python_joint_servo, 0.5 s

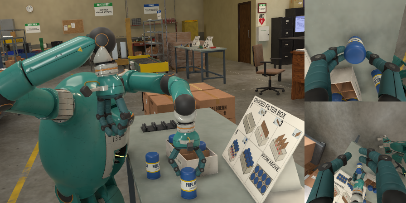R joints 105 101 -65 107 109 -106 -127, 379 -406 320, 11 -6 -99, -93 33 -13, 17, tips 0 -18 145, 12 16 146, -12 16 146. L joints 107 5 -79 50 -83 86 -89, 483 -144 92, 0 0 -100, -91 -41 0, 47, tips 0 33 145, 12 -31 146, -12 -31 146. Torso joints 476. Base. Camera 808 -1084 576, -41 88 -23, 91 41 -7
right.servo_j([1.838, 1.761, -1.142, 1.869, 1.902, -1.852, -2.218])
right.gripper.move(0.017)
right.move_thumb(0.000, -0.018, 0.145)
right.move_index(0.012, 0.016, 0.146)
right.move_middle(-0.012, 0.016, 0.146)
left.servo_j([1.867, 0.094, -1.385, 0.879, -1.453, 1.500, -1.559])
left.gripper.move(0.047)
left.move_thumb(0.000, 0.033, 0.145)
left.move_index(0.012, -0.031, 0.146)
left.move_middle(-0.012, -0.031, 0.146)
torso.move(0.476)
base.move(0.000, 0.000, 0.000)

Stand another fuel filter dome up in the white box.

right.gripper.move(0.018)
right.move_index(0.012, 0.017, 0.146)
left.servo_j([1.936, 0.272, -1.318, 1.108, -1.398, 1.596, -1.656])
left.gripper.move(0.032)
left.move_thumb(0.000, 0.016, 0.141)
left.move_index(0.012, -0.018, 0.143)
left.move_middle(-0.012, -0.018, 0.144)
